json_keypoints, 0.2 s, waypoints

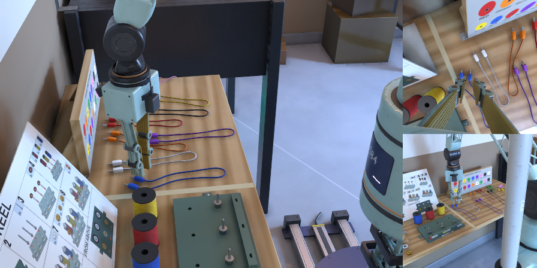R 731 -40 57, 0 -1 -100, -47 -88 1, 22. Base. Camera 649 902 766, -6 -83 -56, -100 9 -2
{"arm": {"points": [731.9, -39.3, 177.1, 741.4, -21.5, 56.9, 721.4, -58.7, 57.3]}, "base": [0.0, 0.0, 0.000]}

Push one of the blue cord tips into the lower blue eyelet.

{"arm": {"points": [730.9, -40.7, 166.9, 741.2, -22.2, 46.9, 721.6, -59.7, 46.9]}, "base": [-0.2, 0.1, 0.000]}
